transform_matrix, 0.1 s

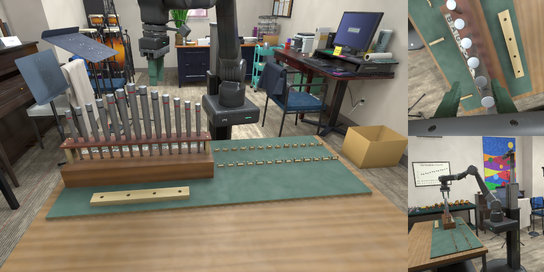R 498 -402 352, -3 -7 -100, 92 -40 0, 45. Base. Camera 1214 -416 541, -85 19 -48, 22 98 0
matrix: 0.398 0.917 -0.028 0.498 0.914 -0.399 -0.071 -0.402 -0.076 0.002 -0.997 0.352; gripper: 0.045
base: 0.000 0.000 0.000

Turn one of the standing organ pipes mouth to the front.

matrix: 0.499 0.866 -0.013 0.502 0.866 -0.499 -0.021 -0.410 -0.025 0.000 -1.000 0.353
